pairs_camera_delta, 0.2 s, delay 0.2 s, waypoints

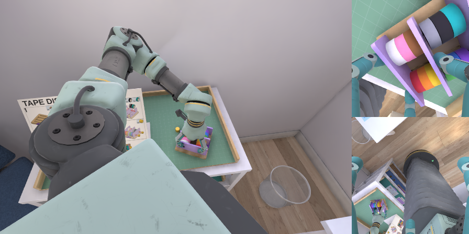R 448 199 21, 0 62 78, -84 42 -34, 142, tips 0 -82 147, 71 41 147, -71 41 147. L 69 108 699, 0 62 78, 34 -74 58, 74, tips 0 46 147, 38 -23 147, -37 -23 146. Base. Head 51 51. Camera 685, 0 -62 -78

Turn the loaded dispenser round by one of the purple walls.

R: position x=+0 y=+0 z=+0 rotation rx=-0.2 ry=-0.1 rz=+0.5 index index_x=+0 index_y=+0 index_z=+0 middle middle_x=+0 middle_y=+0 middle_z=+0 | L: position x=-14 y=+11 z=-9 rotation rx=+0.0 ry=+4.0 rz=+5.0 grip=-14 thumb thumb_x=+0 thumb_y=-11 thumb_z=-2 index index_x=-4 index_y=+6 index_z=-1 middle middle_x=+1 middle_y=+3 middle_z=+0 | base forward=+0 left=+0 turn_left=+0.0
